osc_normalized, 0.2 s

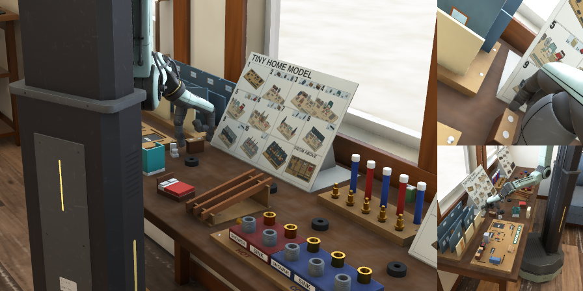R 483 101 24, 2 -2 -100, 85 -53 3, 43, tips 19 14 149, 20 98 150, 8 53 90, -13 49 79. Base. Camera -1121 -893 721, 81 46 -36, 50 -87 2

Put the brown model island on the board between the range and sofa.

[0.001, 0.001, -0.038, 0.000, 0.000, 0.000, 0.26, 0.000, 0.000, 0.000, 0.000, 0.000, 0.000, 0.000, 0.000, 0.000, 0.000, 0.000, 0.000, 0.000, 0.000, 0.000]
